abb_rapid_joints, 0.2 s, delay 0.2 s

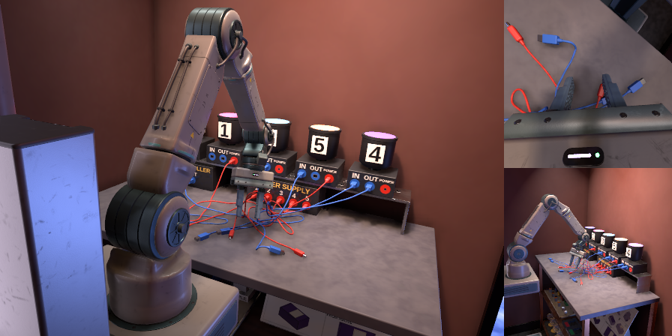R joints -2 29 -2 111 -6 62 143, 445 -18 83, -38 -11 -92, -62 77 17, 43. Torso joints 511. Base. Camera -385 -375 502, 88 37 -30, 41 -91 6
MoveAbsJ [-1.9,29.3,-1.6,111.3,-5.8,62.3,143.4], vmax, fine, tool0;
g_MoveTo 42.6;
Set_torso [510.6];
Set_base [0.0,0.0,0.0];

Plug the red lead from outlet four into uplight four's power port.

MoveAbsJ [-13.9,32.8,-1.3,110.5,-16.4,62.1,157.1], vmax, fine, tool0;
